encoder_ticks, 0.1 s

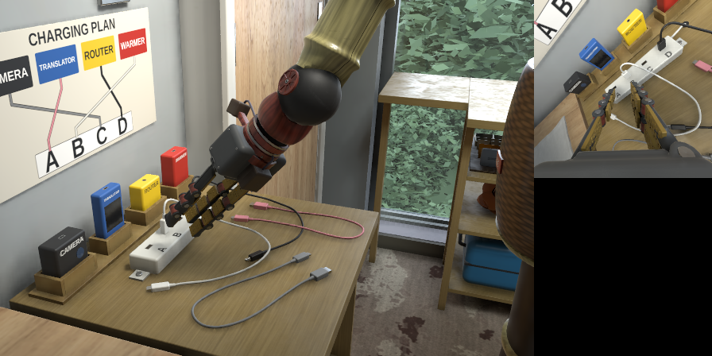R joints -37 32 55 62 -99 25 -8, 688 356 78, 66 -3 -75, -51 -74 -43, 32. Torso joints 315. Base. Camera 378 1036 457, 24 -89 -39, -96 -26 1
1622,2415,2675,2754,925,2337,1953,32,315,0,0,2048

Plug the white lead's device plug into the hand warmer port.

1626,2473,2546,2802,1160,2301,1894,32,315,0,0,2048
